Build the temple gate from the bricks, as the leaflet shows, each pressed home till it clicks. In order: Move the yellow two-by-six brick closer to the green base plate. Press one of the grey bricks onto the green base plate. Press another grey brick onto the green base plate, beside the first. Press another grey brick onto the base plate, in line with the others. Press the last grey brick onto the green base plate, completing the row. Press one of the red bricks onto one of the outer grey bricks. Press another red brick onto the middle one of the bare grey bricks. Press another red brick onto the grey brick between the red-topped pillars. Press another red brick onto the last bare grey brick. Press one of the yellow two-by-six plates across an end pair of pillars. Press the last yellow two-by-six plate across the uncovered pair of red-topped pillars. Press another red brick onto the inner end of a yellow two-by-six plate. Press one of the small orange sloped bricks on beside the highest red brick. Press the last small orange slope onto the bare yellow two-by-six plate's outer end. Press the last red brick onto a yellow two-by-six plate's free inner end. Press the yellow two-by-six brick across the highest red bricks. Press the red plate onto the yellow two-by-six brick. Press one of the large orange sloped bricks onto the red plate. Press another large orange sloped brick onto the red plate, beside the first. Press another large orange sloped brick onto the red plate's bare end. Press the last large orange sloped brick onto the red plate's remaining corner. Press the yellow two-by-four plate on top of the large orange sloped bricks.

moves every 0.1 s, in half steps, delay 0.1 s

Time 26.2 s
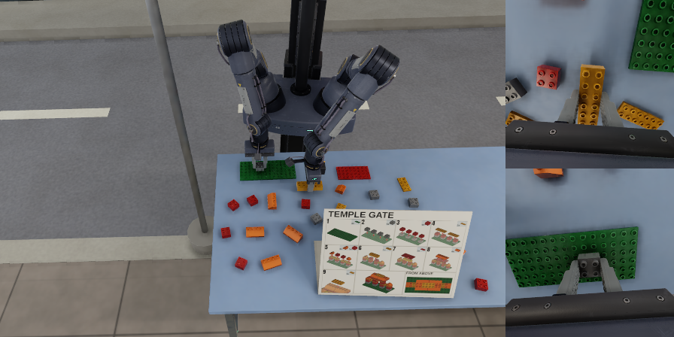C551 R504791492500600500400500497030e487657507 L551792467500600500498500600030e592667483

R500512503 L499520501
R501514501 L500510500
R500518503 L501506501
R500518500
R500516500
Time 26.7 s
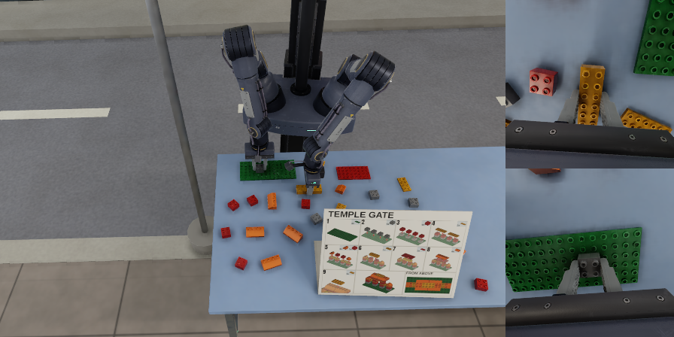C551 R504794493500600500400500497030e490660504 L551796467500600500498500600030e589670481

R500508500
R499502501
R499500501
hold
hold
R500500503500500500515 L499500501500500500515
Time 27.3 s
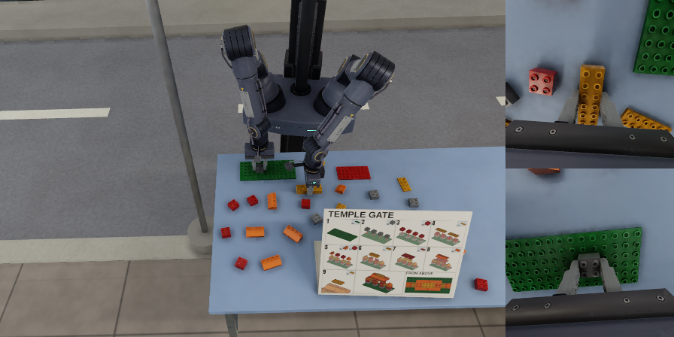C551 R504794493500600500400500498030e490660504 L551796467500600500498500600030e589670481

hold
hold
hold
L501500501
R501498501
R501484501 L501486501
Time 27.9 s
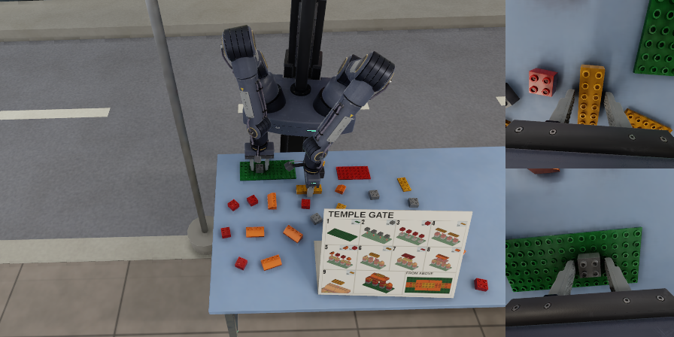C551 R504795493500600500400500497045e490660504 L551797467500600500498500600045e589671481

R503462500500502500500 L501462501
R514450485500512500500 L520448499499502501500
R534454461500526500500 L556450493499504501500
R555470439500534500500 L587466486500504500500
R566488427500538500500 L607484483501504499500
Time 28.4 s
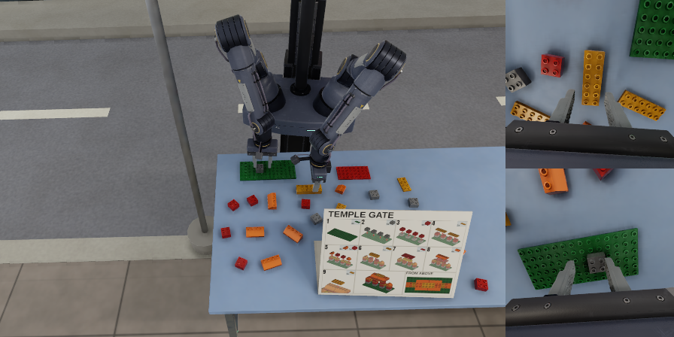C551 R508785487500600500400500510045e485655510 L558787465499600499500501600045e597665485

R566500427501538501500e539528462 L610498483500506500500
R566504425500538500500 L611502481500506500500
R566504425499538499500 L610502483499506499500
R566506427499538499500 L610502483499504499500
R567506426500540500500 L610502483499504499500
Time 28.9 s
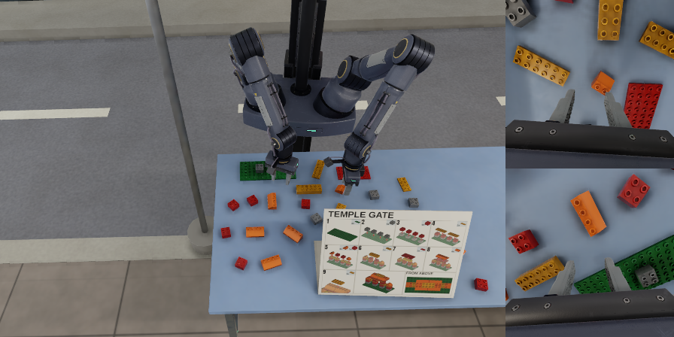C551 R526786467500600500410500543045e495661502 L587787460499600500505500600045e617663491

R566504425500538500500 L611502481500506500500
R563504425497538500500 L608502484500506500500
R562504426497538500500 L607502483500504500500
R564506426499538499500 L610502483500504497500
R564506426499538499500 L611502481499506499500
